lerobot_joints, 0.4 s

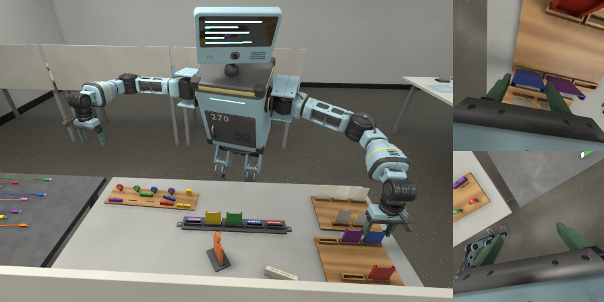R joints 112 86 -88 88 90 -92 1, 407 -603 197, 0 0 -100, 1 -100 0, 110. L joints 86 79 -77 64 91 -78 2, 417 680 82, 0 0 -100, 29 -96 0, 70. Torso joints 452. Base. Camera 1147 351 816, -79 -28 -55, -34 94 1
{"right_j1.pos": 111.9, "right_j2.pos": 86.5, "right_j3.pos": -88.2, "right_j4.pos": 88.3, "right_j5.pos": 89.9, "right_j6.pos": -92.5, "right_j7.pos": 1.2, "right_grip.pos": 100, "left_j1.pos": 86.1, "left_j2.pos": 78.8, "left_j3.pos": -77.1, "left_j4.pos": 64.5, "left_j5.pos": 90.6, "left_j6.pos": -77.7, "left_j7.pos": 2.1, "left_grip.pos": 64, "t1.pos": 452.4, "forward.pos": 0.0, "left.pos": 0.0, "turn_left.pos": 0.0}

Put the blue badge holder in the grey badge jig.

{"right_j1.pos": 111.9, "right_j2.pos": 86.5, "right_j3.pos": -88.2, "right_j4.pos": 88.3, "right_j5.pos": 89.9, "right_j6.pos": -92.5, "right_j7.pos": 1.2, "right_grip.pos": 100, "left_j1.pos": 85.8, "left_j2.pos": 78.8, "left_j3.pos": -77.2, "left_j4.pos": 64.4, "left_j5.pos": 90.7, "left_j6.pos": -77.4, "left_j7.pos": 2.0, "left_grip.pos": 53, "t1.pos": 452.4, "forward.pos": -0.1, "left.pos": 0.0, "turn_left.pos": 0.0}
